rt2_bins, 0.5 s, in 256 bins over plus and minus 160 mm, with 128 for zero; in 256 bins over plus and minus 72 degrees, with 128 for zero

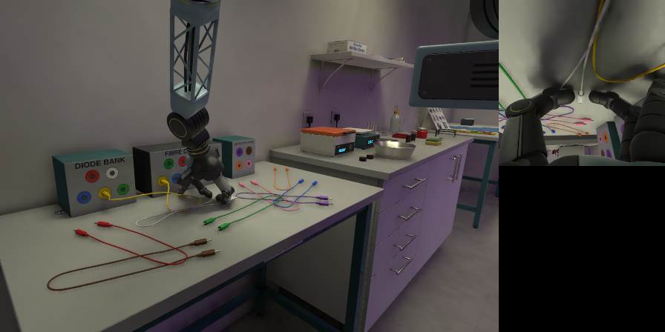R 718 91 9, 10 -42 -90, 99 8 7, 22, tips 0 -24 158, 30 122 159, 0 22 160, -30 125 157. Camera 68 702 330, 62 -74 -24, -76 -65 2

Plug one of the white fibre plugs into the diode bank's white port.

0 128 128 126 128 128 128 216 128 128 128 128 128 128 128 128 128 128 128 128
